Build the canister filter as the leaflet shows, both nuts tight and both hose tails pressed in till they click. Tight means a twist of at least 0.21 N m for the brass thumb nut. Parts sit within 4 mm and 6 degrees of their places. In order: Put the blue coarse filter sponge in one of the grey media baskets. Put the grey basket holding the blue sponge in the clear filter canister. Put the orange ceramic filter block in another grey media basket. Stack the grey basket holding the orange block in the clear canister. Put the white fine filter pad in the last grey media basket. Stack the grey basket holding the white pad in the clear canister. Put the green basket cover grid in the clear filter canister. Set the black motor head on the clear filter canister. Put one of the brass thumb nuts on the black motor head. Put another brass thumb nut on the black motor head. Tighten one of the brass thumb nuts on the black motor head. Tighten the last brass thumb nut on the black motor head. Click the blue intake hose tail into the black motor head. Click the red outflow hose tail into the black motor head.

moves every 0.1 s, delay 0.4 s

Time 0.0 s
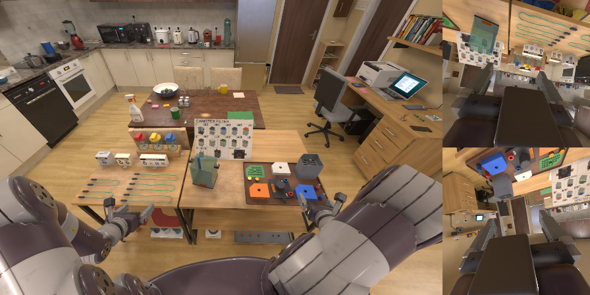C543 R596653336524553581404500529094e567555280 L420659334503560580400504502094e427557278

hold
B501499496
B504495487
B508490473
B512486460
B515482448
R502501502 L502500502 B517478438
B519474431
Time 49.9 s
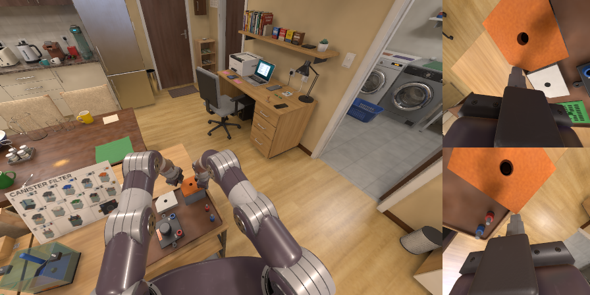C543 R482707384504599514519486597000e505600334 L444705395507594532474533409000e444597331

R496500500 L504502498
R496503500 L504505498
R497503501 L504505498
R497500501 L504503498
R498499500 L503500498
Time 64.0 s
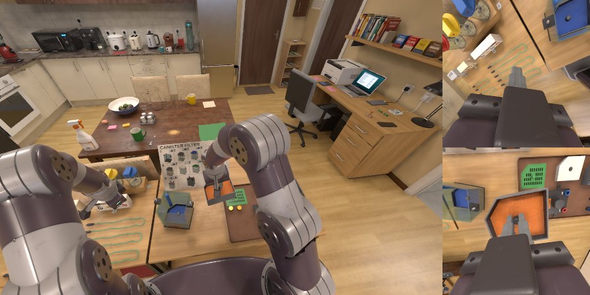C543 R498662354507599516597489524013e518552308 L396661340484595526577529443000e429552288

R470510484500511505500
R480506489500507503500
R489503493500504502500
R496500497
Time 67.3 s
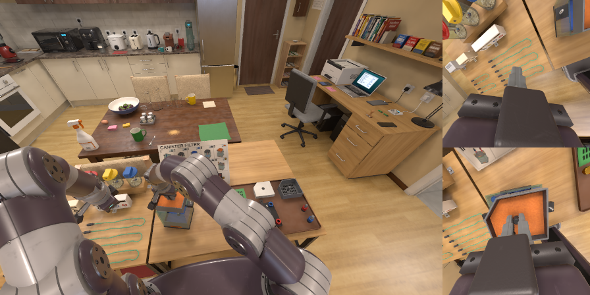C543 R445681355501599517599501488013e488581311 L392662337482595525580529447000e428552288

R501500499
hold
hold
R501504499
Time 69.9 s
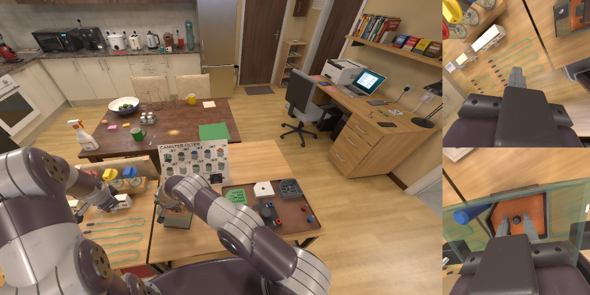C543 R445712355501599517599501488030e483605315 L392662337482595525580529447000e428552288

R501479499500498499503
R503463500501489497500
R506451501503479494505
R518445505503474492500
R533448509503475490500
R550464515503477489500
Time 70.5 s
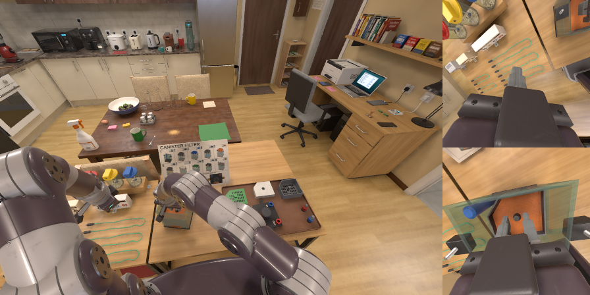C543 R445706355502599517600500491033e483601314 L392662337482595525580529447000e428552288

R562483518502480488505
R568497520500482487500
R568504520500483487500
R568507519499484487500
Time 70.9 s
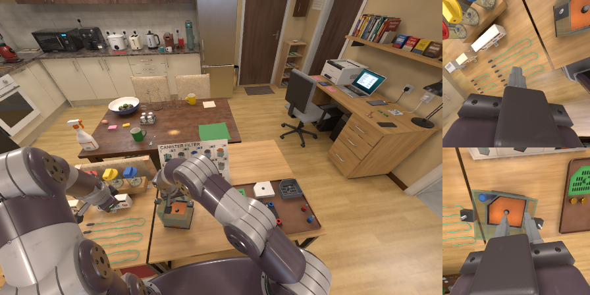C543 R458684359507597524595486529035e491578313 L392662337482595525580529447000e428552288

R569508518498485486504
R569508519496485486500
R568508519495486486503
R569508518494486486500
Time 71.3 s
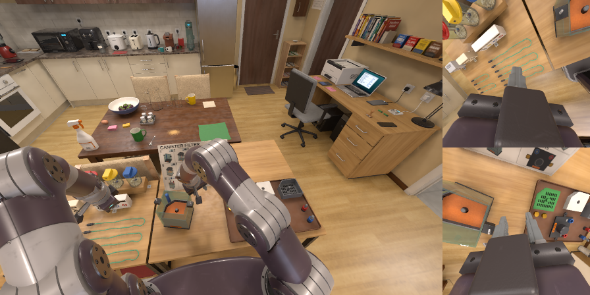C543 R482684366515595526582473550040e499574317 L392662337482595525580529447000e427552288

R569508518493486486500
R569507517492487486500
R569507517490487487500
R569507517489487487500
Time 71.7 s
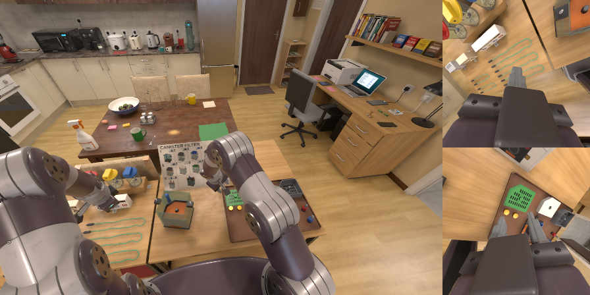C543 R510688374528593524563463568047e510575325 L392662337482595525580529447000e427552288

R568509518488486488503
R566515517486485489500
R562522516485485489500
R551535512485483490500
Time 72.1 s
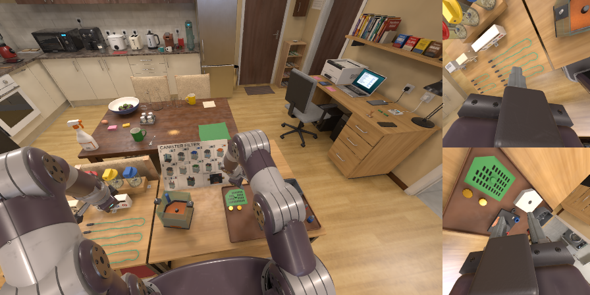C543 R538691381540590518542464584047e523579334 L391662337482595525580529447000e427552288

R538545509485481491500
R522546504487482492500
R509539501490484494500
R503527499493488496500
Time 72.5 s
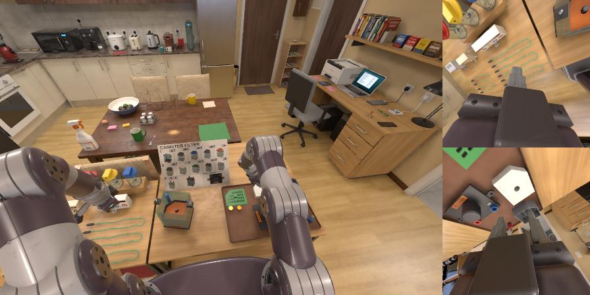C543 R564699388550586509518479596050e537590341 L391661337482595525580529447000e427552287

R501517498496492498500
R501508499498496499500
hold
hold
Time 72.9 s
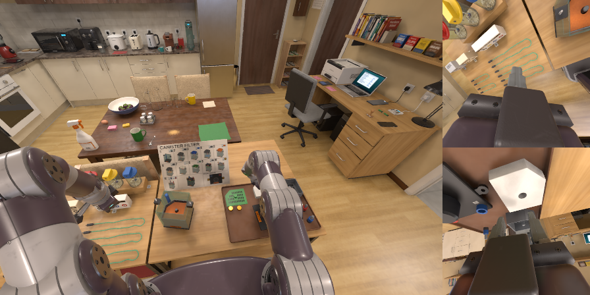C543 R572717389556582506491498600050e541612346 L391661337482595525580529447000e427552287

hold
hold
hold
hold
R501504498
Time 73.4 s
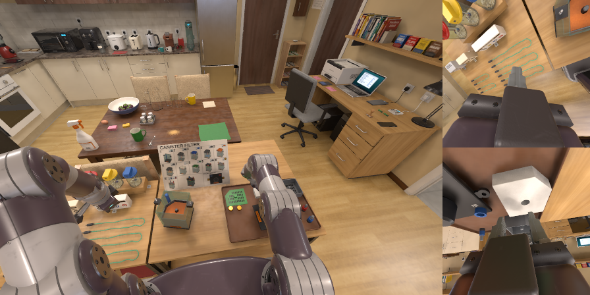C543 R572720389557582507487500599050e541615346 L391661337482595525580529447000e427552287

R501509497501500500500
R501514497
R501516497
R501513498
R500507499
R500503499
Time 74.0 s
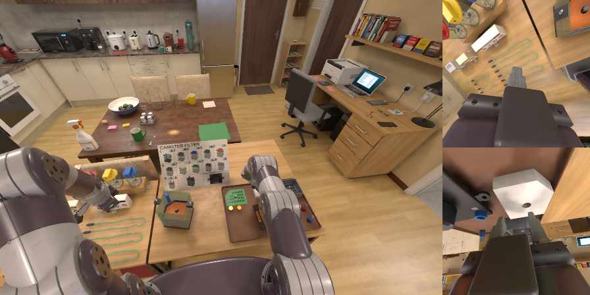C543 R573722389557582507488500599050e541616346 L391661337482595525580529447000e427552287

R500501499
R500501499
hold
R501500499500500500480
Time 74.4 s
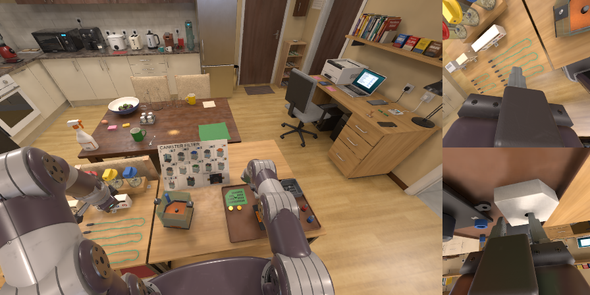C543 R573727388557582508488500599050e541622345 L391661337482595525580529447000e427552287

hold
hold
R500500499
hold
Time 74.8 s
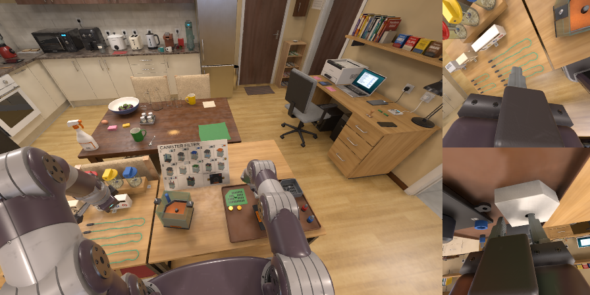C543 R573728388557582508488499599042e541622345 L391661337482595525580529447000e427552288

hold
hold
hold
R501500499500500500495
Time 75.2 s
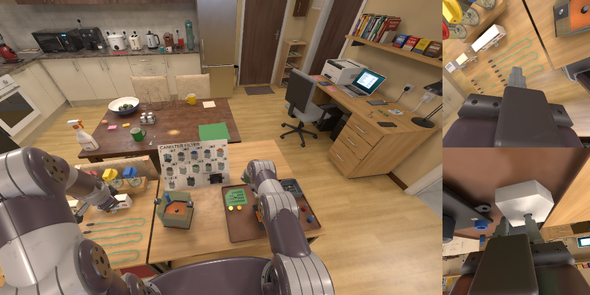C543 R573728388557582508488499599036e541623346 L391661337482595525580529447000e427552288

hold
hold
R500492499
R501484500
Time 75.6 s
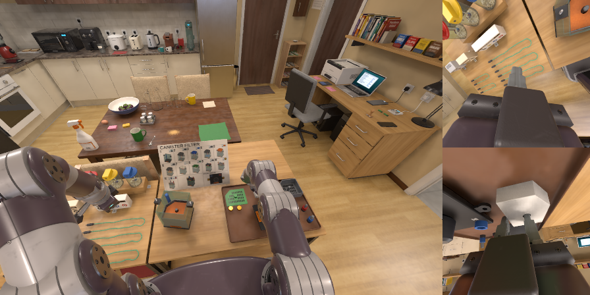C543 R573728388557582508488499599033e541623345 L391662337482595525580529447000e427552288

R505470503
R512461506
R524463514
R534473521
